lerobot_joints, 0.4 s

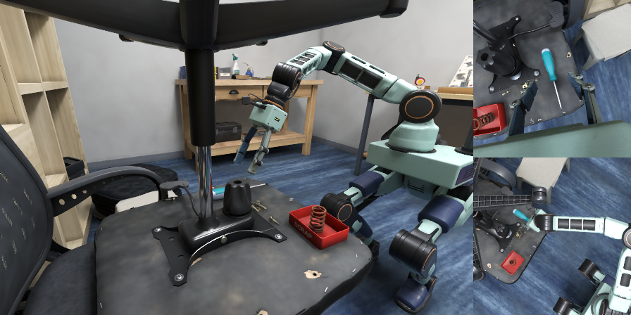R joints 70 61 80 104 99 -53 37, 613 -164 645, 46 -3 -89, -3 -100 2, 77. Torso joints 28. Base. Camera 942 390 886, -45 -83 -33, -88 47 0
{"j1.pos": 70.4, "j2.pos": 61.2, "j3.pos": 80.4, "j4.pos": 104.2, "j5.pos": 99.2, "j6.pos": -52.5, "j7.pos": 36.8, "grip.pos": 56, "t1.pos": 27.5, "forward.pos": 0.0, "left.pos": 0.0, "turn_left.pos": 0.0}

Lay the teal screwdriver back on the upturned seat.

{"j1.pos": 88.3, "j2.pos": 56.4, "j3.pos": 87.1, "j4.pos": 125.2, "j5.pos": 80.5, "j6.pos": -37.9, "j7.pos": 54.7, "grip.pos": 56, "t1.pos": 26.3, "forward.pos": -0.1, "left.pos": 0.0, "turn_left.pos": 0.0}
